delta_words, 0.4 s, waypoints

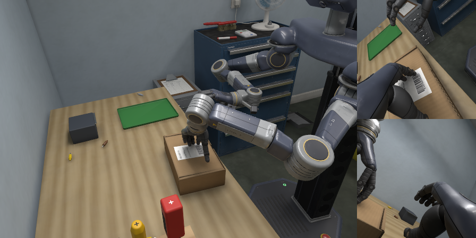R 62 540 893, -83 53 -19, -51 -85 -12, 63, tips 15 8 124, 21 86 125, 4 86 125, -12 86 122, -27 88 109. L 49 584 698, 11 99 -12, 25 -15 -96, 96, tips 15 12 123, 21 -105 124, 4 -115 123, -13 -107 122, -28 -104 102. Base. Camera 1480, -3 54 84, 100 6 0

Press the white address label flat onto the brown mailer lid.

R left 1 near 1 tipaway 0 open 1t500499500i500500500m500500500r500500500 L right 10 up 12 near 42 tipnear 1 tipright 1t500500500i500499500m501515503r500500500l499499499 B500500500
